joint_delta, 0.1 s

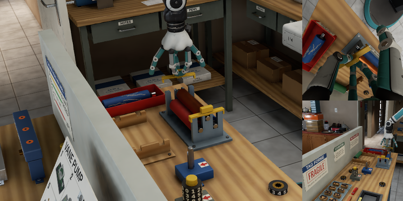R joints 13 27 106 0 47 -93, 563 -120 157, 0 0 -100, 18 98 0, 9, tips 0 -12 145, 91 -30 144, 6 11 145, -6 11 145, -89 -29 145. Torso joints 751. Base. Camera 1151 1349 844, -28 -85 -45, -93 35 -8

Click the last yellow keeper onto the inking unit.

R484510499505488424526t500540462i499501500m483467468r516468469l500500500 B500500500
